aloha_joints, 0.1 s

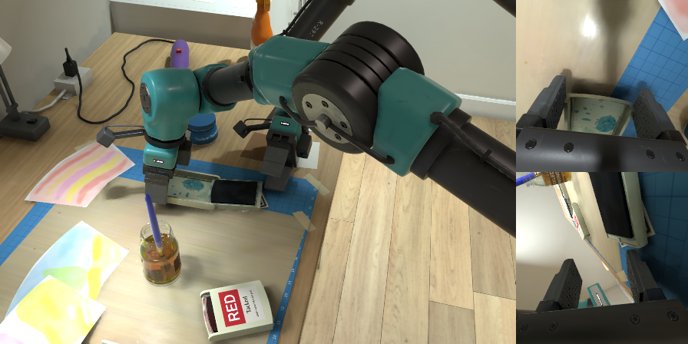R joints 11 55 93 55 59 -52, 592 -154 799, 0 92 -40, -1 -40 -92, 56. L joints -25 78 56 -32 51 59, 790 -89 787, 16 4 -99, 26 -97 0, 81. Camera 386 549 1434, 24 -72 -65, -95 -32 1
[-0.433, 1.354, 0.982, -0.554, 0.898, 1.036, 0.86, 0.197, 0.957, 1.618, 0.967, 1.035, -0.910, 0.60]

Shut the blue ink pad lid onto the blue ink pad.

[-0.450, 1.279, 1.158, -0.732, 0.776, 1.211, 0.84, 0.197, 0.957, 1.618, 0.967, 1.034, -0.909, 0.60]
